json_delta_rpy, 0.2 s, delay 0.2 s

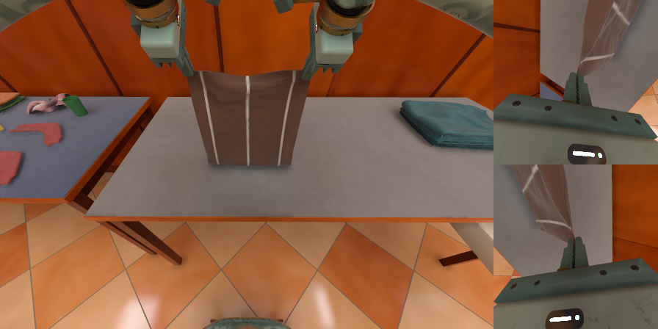R 613 -136 1086, 57 0 -82, 82 -1 57, 2. L 609 130 1096, 57 0 -82, -82 0 -57, 2. Base. Head 0 48. Camera 214 0 1221, 67 0 -74, 0 -100 0

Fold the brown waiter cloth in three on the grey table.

{"right": {"position": {"x": -14.8, "y": 0.0, "z": -18.1}, "rotation": {"roll": 0.0, "pitch": 2.2, "yaw": 0.0}}, "left": {"position": {"x": -15.1, "y": 0.1, "z": -17.8}, "rotation": {"roll": 0.0, "pitch": 2.4, "yaw": 0.0}, "grip": 0.04}}
